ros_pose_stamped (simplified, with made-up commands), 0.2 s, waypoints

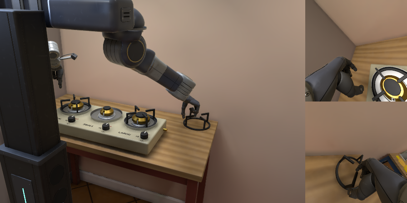R 665 -315 65, 0 0 -100, 70 -72 0, 39, tips 15 10 124, 15 84 125, 6 44 74, -10 40 66, -21 39 60. L 441 380 215, 0 0 -100, -77 -63 0, 31, tips 15 -15 125, 15 -78 125, 6 -44 74, -10 -41 66, -22 -39 59. Base. Camera -564 -544 637, 87 32 -37, 36 -93 3
right_pose: {position: {x: 0.6646, y: -0.3154, z: 0.0653}, orientation: {x: -0.927, y: -0.376, z: 0.001, w: 0.002}}
right_gripper: {position: 0.0392}
right_thumb: {thumb_x: 0.0153, thumb_y: 0.0097, thumb_z: 0.1243}
right_index: {index_x: 0.0154, index_y: 0.0840, index_z: 0.1253}
right_middle: {middle_x: 0.0059, middle_y: 0.0438, middle_z: 0.0744}
right_ring: {ring_x: -0.0099, ring_y: 0.0404, ring_z: 0.0659}
right_little: {little_x: -0.0210, little_y: 0.0387, little_z: 0.0598}
left_pose: {position: {x: 0.4413, y: 0.3803, z: 0.2154}, orientation: {x: 0.904, y: -0.428, z: 0.001, w: 0.002}}
left_gripper: {position: 0.0310}
left_thumb: {thumb_x: 0.0152, thumb_y: -0.0151, thumb_z: 0.1245}
left_index: {index_x: 0.0155, index_y: -0.0784, index_z: 0.1255}
left_middle: {middle_x: 0.0065, middle_y: -0.0439, middle_z: 0.0741}
left_ring: {ring_x: -0.0097, ring_y: -0.0405, ring_z: 0.0657}
left_little: {little_x: -0.0217, little_y: -0.0393, little_z: 0.0590}
base: {forward: 0.0000, left: 0.0000, turn_left: 0.000}

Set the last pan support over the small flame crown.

right_pose: {position: {x: 0.6646, y: -0.3153, z: 0.0651}, orientation: {x: -0.926, y: -0.376, z: 0.001, w: 0.002}}
right_gripper: {position: 0.0394}
right_thumb: {thumb_x: 0.0153, thumb_y: 0.0096, thumb_z: 0.1243}
right_index: {index_x: 0.0154, index_y: 0.0842, index_z: 0.1253}
right_middle: {middle_x: 0.0063, middle_y: 0.0439, middle_z: 0.0742}
right_ring: {ring_x: -0.0100, ring_y: 0.0408, ring_z: 0.0659}
right_little: {little_x: -0.0214, little_y: 0.0385, little_z: 0.0592}
left_pose: {position: {x: 0.4409, y: 0.3991, z: 0.2196}, orientation: {x: 0.906, y: -0.424, z: 0.001, w: 0.001}}
left_gripper: {position: 0.0314}
left_thumb: {thumb_x: 0.0153, thumb_y: -0.0151, thumb_z: 0.1245}
left_index: {index_x: 0.0155, index_y: -0.0786, index_z: 0.1255}
left_middle: {middle_x: 0.0065, middle_y: -0.0439, middle_z: 0.0742}
left_ring: {ring_x: -0.0097, ring_y: -0.0404, ring_z: 0.0657}
left_little: {little_x: -0.0212, little_y: -0.0402, little_z: 0.0582}
